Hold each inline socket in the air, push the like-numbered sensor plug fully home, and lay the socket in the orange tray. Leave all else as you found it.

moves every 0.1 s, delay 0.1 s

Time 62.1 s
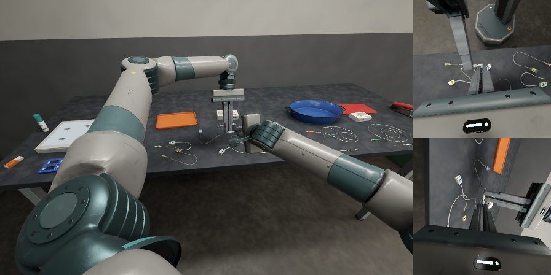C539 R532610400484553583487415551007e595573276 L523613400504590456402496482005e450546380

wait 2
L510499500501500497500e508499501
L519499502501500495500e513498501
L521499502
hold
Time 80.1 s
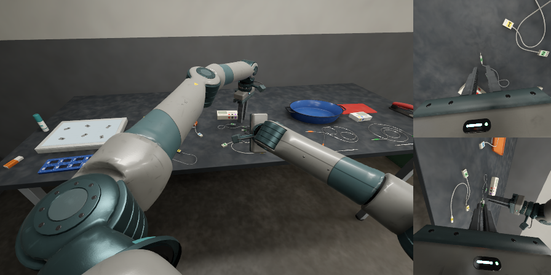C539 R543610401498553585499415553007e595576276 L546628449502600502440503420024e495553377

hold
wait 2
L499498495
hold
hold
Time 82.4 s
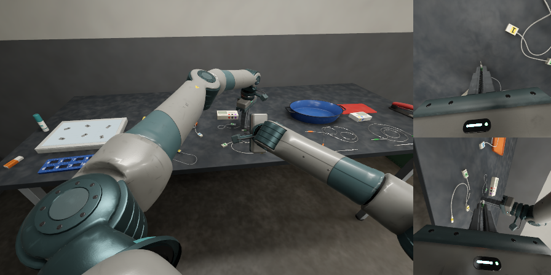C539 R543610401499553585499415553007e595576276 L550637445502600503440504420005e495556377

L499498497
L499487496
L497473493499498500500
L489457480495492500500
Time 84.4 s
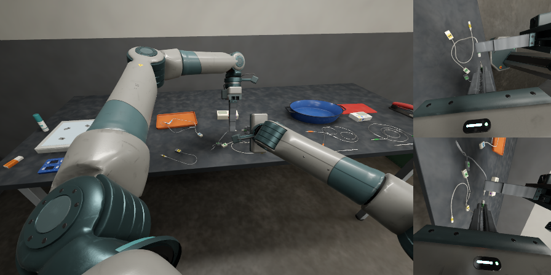C539 R543610401498553585499415553007e596576276 L527610399501590457501457410005e456540380

hold
L501498499
hold
hold
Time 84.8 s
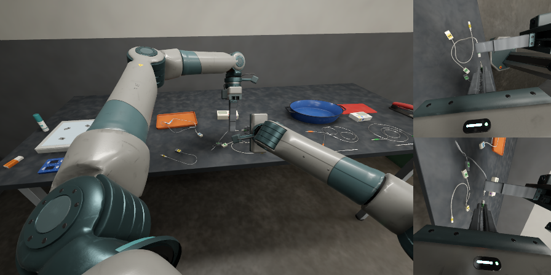C539 R543610401498553585499415553007e596576276 L527610399501590457501457410005e456540380

hold
L503499500
L506498500
L508498500
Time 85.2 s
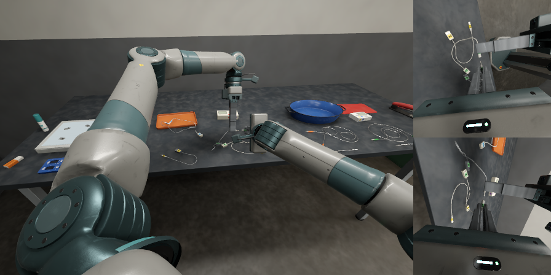C539 R543610401499553585499415553007e596576276 L528610400501590456501456410005e457540380

L508498499
L507499499
L507499499
L508499499
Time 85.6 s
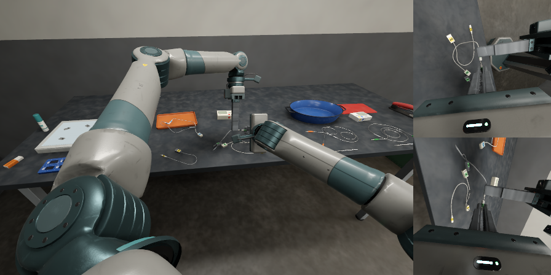C539 R543610401499553585499415553007e596576276 L530610400501590456501456410005e460540380

L508499499500500499500
L507499498
hold
hold
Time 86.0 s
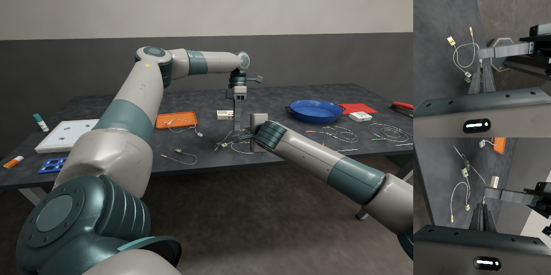C539 R544610401499553585499415553007e596576276 L532610400501590456501456410005e461540380

hold
hold
L502498499
hold
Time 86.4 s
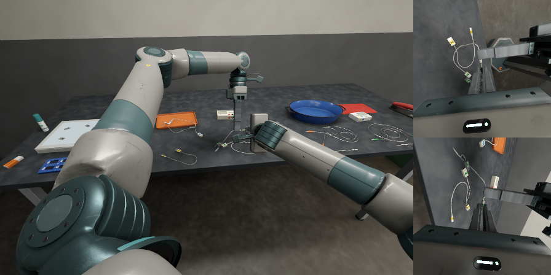C539 R544610401499553585499415553007e596576276 L532610400501590456501456410005e462540380

hold
hold
hold
hold
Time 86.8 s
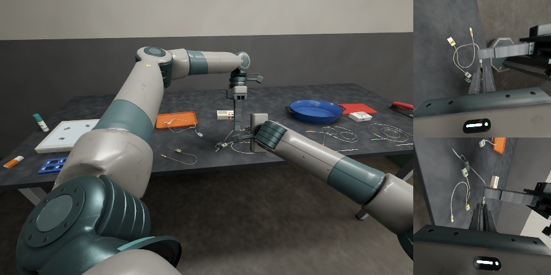C539 R544610401499553585499415553007e596576276 L532610400501590456501456410005e462540380

hold
hold
L505498499
L508498499500500498500
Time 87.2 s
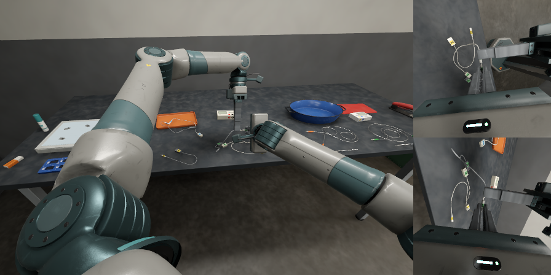C539 R544610401499553585499415553007e596576276 L532610400501590456501456410005e462540380

L511499499500501497500
L513498499
L514498499501501496500
L514498499
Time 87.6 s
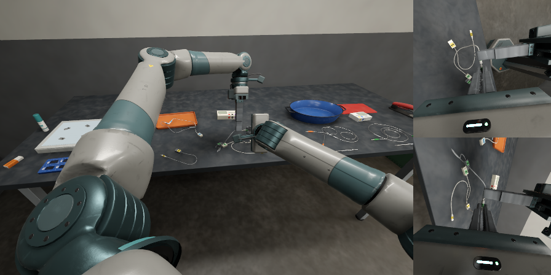C539 R545610401501553585499415553007e596575276 L534610400501590456499456410005e464541380

L512498498
hold
hold
L506497498
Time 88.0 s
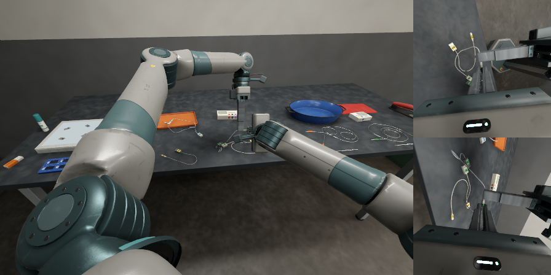C539 R546610401501553585499415553007e596575276 L536611400502590456498456410005e465541380

L501497498500498499500
L496497498500498501500
L491497498500498502500
L488497498501498503500
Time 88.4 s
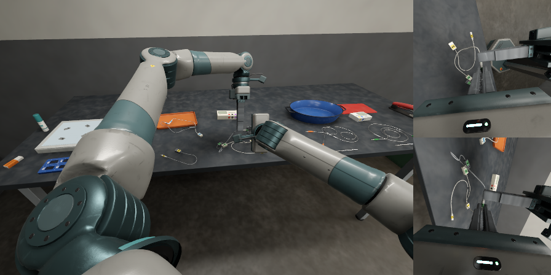C539 R544610401500553585499415553007e596575276 L534610400501590456500456410005e464541380

L490498498
hold
hold
hold
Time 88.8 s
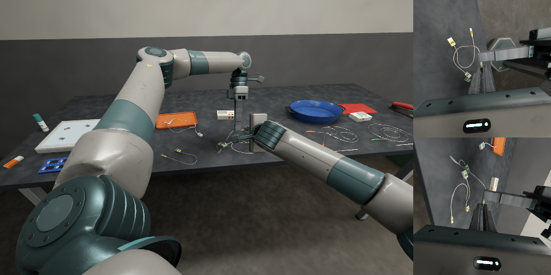C539 R542610401498553585499415553007e595576276 L532610400500590456501456410005e462540380

hold
R502498498500500500518
hold
hold
hold
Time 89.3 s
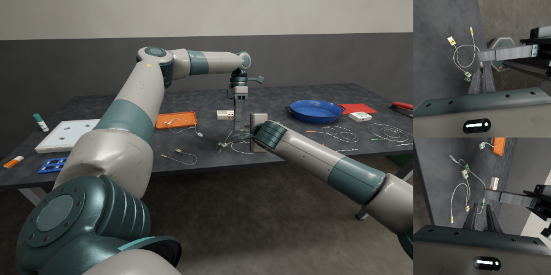C539 R543610401498553585499415553025e596576276 L532610400500590457502457410005e462540380

R500497495 L500498498
R500493489
R500491486 L497498504
L492499514
L480502529502501499500e505503501
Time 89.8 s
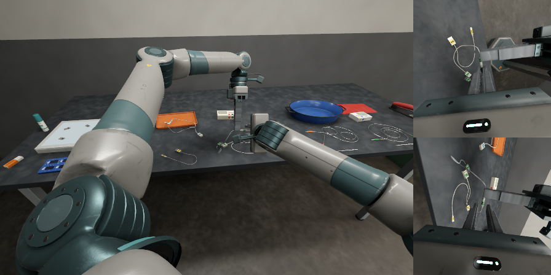C539 R543609399498553585499415553025e598575275 L532610401500590457502457410005e463540380

L466505544505504497500e497505501
R500498498 L453507554509508494500e486505501
L445508559514513492500e476507501
L442509560517516491500e469507499
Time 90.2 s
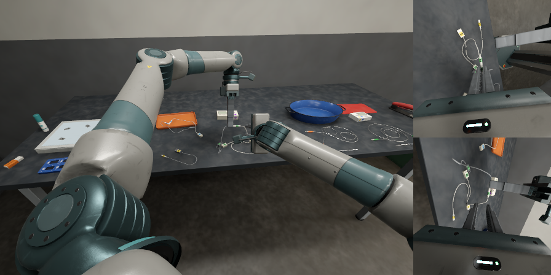C539 R543608398498553585499415553025e598575274 L522612414502592461496461408005e458542380

L442509560520519491500e464507497
L443509560522520491500e462506496
L443509560523522492500e462507495
L443509559523522493500e463509494
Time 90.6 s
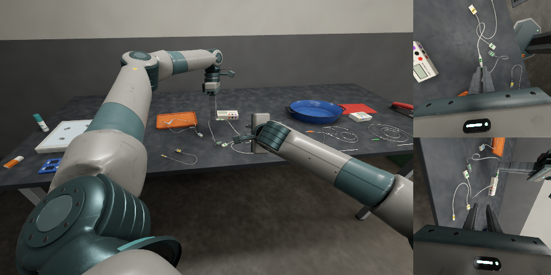C539 R543608398498553585499415553025e599575274 L505615433506598479474481405005e446543379

L443509559523522494500e465510493
L443509559523521495500e469512494
L442510559522520496500e475512495
L442512559520518498500
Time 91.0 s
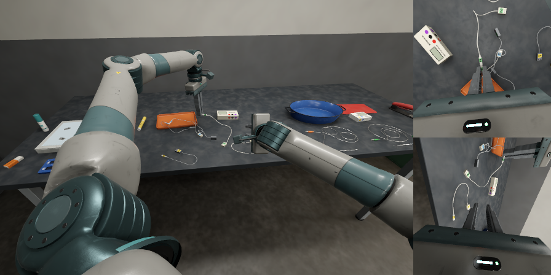C539 R543608398498553585499415553025e599575274 L487619451510599501452505412005e436546377

L441515558517515499500
L449519549513510500500
L463522534
L478519519
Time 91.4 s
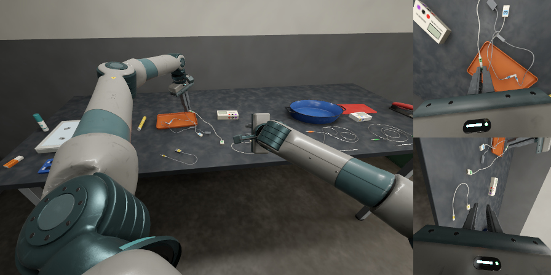C539 R543608398498553585499415553025e599575274 L470624469514598515440520423005e435551377

L490512508
L497505502
hold
hold
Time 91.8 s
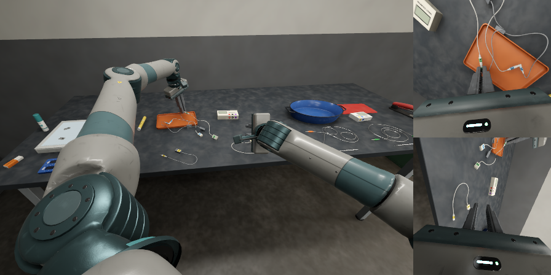C539 R543608398498553585499415553025e599575274 L466628472513598518439522424005e436553377

hold
hold
hold
hold
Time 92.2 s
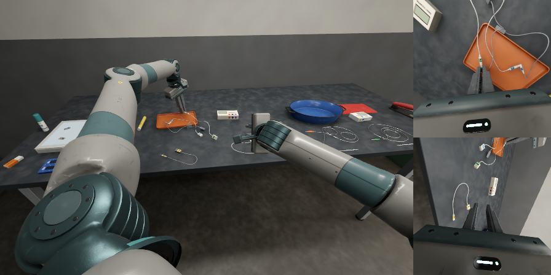C539 R543608398498553585499415553025e599575274 L467628472513598518439522424005e437553377

hold
hold
hold
hold
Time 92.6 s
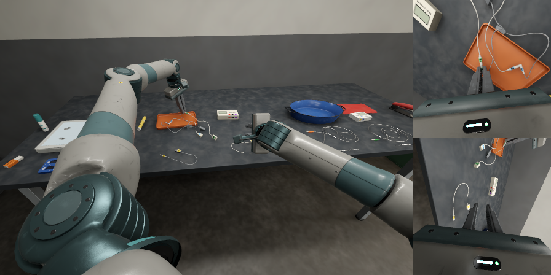C539 R543608398498553585499415553025e599575274 L467628472513598518439522424005e437553377

hold
hold
hold
hold
